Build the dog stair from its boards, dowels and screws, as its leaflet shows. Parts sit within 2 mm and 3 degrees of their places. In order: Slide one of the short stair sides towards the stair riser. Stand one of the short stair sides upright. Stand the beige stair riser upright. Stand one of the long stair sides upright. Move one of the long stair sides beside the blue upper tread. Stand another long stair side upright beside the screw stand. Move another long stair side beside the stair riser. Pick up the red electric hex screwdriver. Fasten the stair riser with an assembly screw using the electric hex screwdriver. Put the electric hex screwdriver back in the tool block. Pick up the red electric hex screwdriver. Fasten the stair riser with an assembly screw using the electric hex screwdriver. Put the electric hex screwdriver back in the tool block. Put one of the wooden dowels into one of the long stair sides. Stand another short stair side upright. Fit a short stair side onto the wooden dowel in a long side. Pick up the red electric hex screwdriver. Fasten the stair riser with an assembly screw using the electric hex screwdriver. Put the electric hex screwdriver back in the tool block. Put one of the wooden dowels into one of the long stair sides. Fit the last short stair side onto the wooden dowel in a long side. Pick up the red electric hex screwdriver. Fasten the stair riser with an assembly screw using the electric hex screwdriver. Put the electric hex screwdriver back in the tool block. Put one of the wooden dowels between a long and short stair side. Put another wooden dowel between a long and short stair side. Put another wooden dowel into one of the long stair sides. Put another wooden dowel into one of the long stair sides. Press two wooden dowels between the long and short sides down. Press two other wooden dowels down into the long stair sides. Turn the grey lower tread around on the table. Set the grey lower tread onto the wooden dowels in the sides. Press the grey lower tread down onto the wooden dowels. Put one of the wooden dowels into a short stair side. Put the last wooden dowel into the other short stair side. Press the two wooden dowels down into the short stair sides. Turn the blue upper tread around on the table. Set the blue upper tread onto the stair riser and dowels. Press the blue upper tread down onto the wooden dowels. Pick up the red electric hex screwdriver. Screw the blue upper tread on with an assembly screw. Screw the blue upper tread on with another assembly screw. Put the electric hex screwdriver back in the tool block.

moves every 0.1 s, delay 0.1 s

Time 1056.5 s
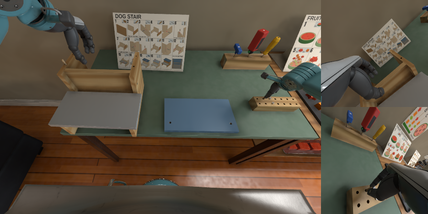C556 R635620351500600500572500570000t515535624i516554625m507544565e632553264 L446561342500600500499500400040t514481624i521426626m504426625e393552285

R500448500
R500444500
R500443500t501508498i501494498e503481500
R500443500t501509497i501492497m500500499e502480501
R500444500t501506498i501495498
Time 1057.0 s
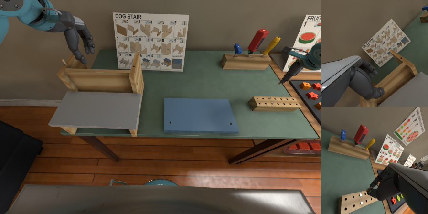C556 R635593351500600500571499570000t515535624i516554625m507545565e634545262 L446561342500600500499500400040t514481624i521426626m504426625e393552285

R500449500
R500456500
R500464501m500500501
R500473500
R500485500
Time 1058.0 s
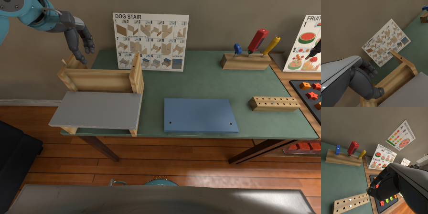C556 R635564351500600500572500570000t515536624i516554625m507545565e633537265 L446561342500600500499500400040t514481624i521426626m504426625e393552285

B500531500
R496498500500501500500 B500545500
R496498500 B500553500
R498499500500500500500 B500554499
B500548499
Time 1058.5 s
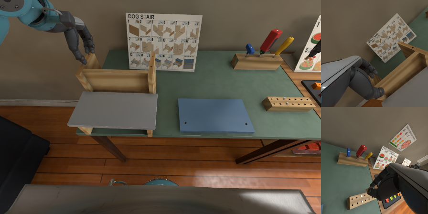C556 R635564351500600500572500569000t515536624i516554625m507545565e636537265 L446562342500600500499500400040t514481624i521426626m504426625e396552285

B500538500
B500524500
hold
hold
hold
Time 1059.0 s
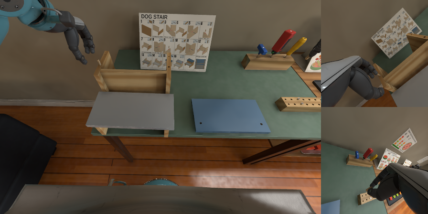C556 R635564351500600500572500570000t515536624i516554625m507545565e634537265 L447562342500600500498500400040t514481624i521426626m504426625e393552285

hold
hold
hold
hold
hold
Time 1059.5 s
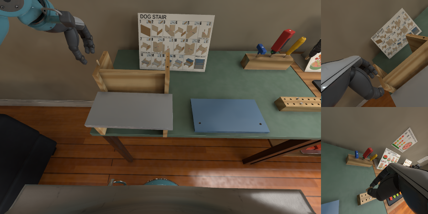C556 R635564351500600500572500570000t515536624i516554625m507545565e633537265 L446561342500600500499500400040t514481624i521426626m504426625e393552285

hold
R486500501500496500500
R471500502500492500500
R458500503500489500500
R451500503500487500500
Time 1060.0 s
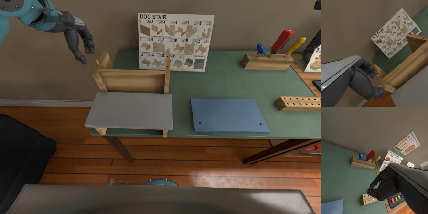C556 R627564352500600500566500575000t515536624i516554625m507545565e633538266 L446561342500600500499500400040t514481624i521426626m504426625e393552285

R447500504500485500500
R445500504500485500500
R444500504500485500500e489500518
R444500504500485501500e488499518
R445500504500485501500
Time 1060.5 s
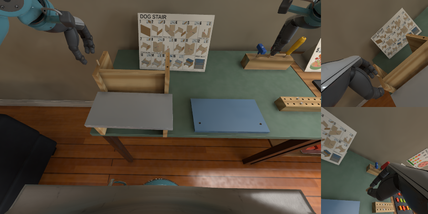C556 R599564353501600501545499589000t515536624i516554625m507545565e629539273 L446561342500600500499500400040t514481624i521426626m504426625e393552285

R445500504500485500500
R445501504500485500500t502506499
R444500504500484500500
R445500504500484501500e478499523
R445500504500485501500e476498523
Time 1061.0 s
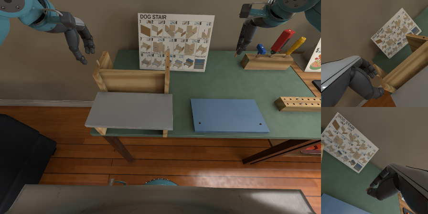C556 R570564355501600501518499598000t516536624i516554625m507545565e619540284 L446562342500600500499500400040t514481624i521426626m504426625e393552285

R445500504500485500500e473499523
R444500504500485500500e471500522
R445499504501485501500e469500521
R445500504501485501500e467500520
R445500504500485500500e466499518
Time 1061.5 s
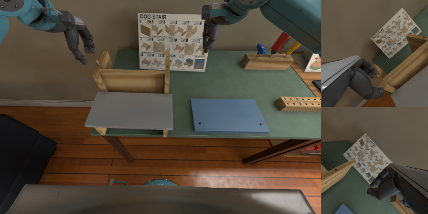C556 R541564357500600501491499600000t516536624i516554625m507545565e605539296 L446561342500600500499500400040t514481624i521426626m504426625e393552285

R445501504500485500500e464499517
R446503504501485500500e466499514
R451507504501486501500t501506498
R466517502500491501500t500506498
R483528501500495500500t500508497i501493498m500500499
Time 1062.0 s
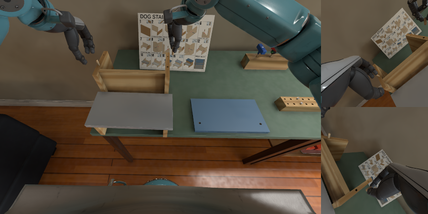C556 R514566359500600501466499594000t516536624i516554625m507545565e587539304 L446562342500600500499500400040t514481624i521426626m504426625e393552285

R495528500t500506498i501494499
R499522500
R500512500t501504499i501493498
R500504500m500500501
hold
